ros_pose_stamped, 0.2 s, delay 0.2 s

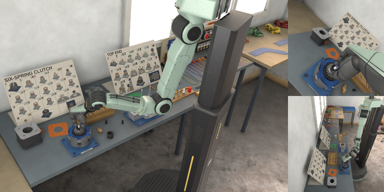R 440 348 123, 0 1 -100, 100 -10 0, 10, tips 18 37 149, 20 78 149, 8 52 82, -13 49 73. Base. Camera -423 1202 1178, 41 -71 -58, -84 -54 8
pose: {position: {x: 0.4400, y: 0.3484, z: 0.1233}, orientation: {x: -0.741, y: -0.672, z: -0.002, w: 0.003}}
gripper: {position: 0.0096}
thumb: {thumb_x: 0.0183, thumb_y: 0.0365, thumb_z: 0.1489}
index: {index_x: 0.0205, index_y: 0.0781, index_z: 0.1494}
middle: {middle_x: 0.0083, middle_y: 0.0523, middle_z: 0.0820}
ring: {ring_x: -0.0132, ring_y: 0.0485, ring_z: 0.0735}
base: {forward: 0.0000, left: 0.0000, turn_left: 0.000}

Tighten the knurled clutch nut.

pose: {position: {x: 0.4413, y: 0.3484, z: 0.1212}, orientation: {x: -0.823, y: -0.568, z: 0.000, w: 0.000}}
gripper: {position: 0.0002}
thumb: {thumb_x: 0.0223, thumb_y: 0.0680, thumb_z: 0.1371}
index: {index_x: 0.0245, index_y: 0.0525, index_z: 0.1405}
middle: {middle_x: 0.0084, middle_y: 0.0523, middle_z: 0.0768}
ring: {ring_x: -0.0132, ring_y: 0.0497, ring_z: 0.0696}
base: {forward: 0.0001, left: 0.0000, turn_left: 0.000}
